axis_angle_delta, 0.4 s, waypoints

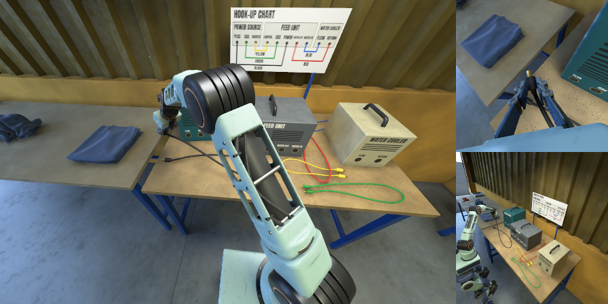R 572 524 179, 33 49 -81, 82 -57 -1, 23. Base. Camera 0 143 663, 69 7 -72, 10 -100 0

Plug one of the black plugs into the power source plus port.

position: 3.2 -2.8 -0.4; rotation: -0.10 0.06 -0.99 18.2; gripper: 1.5
base: 0.0 0.1 0.0
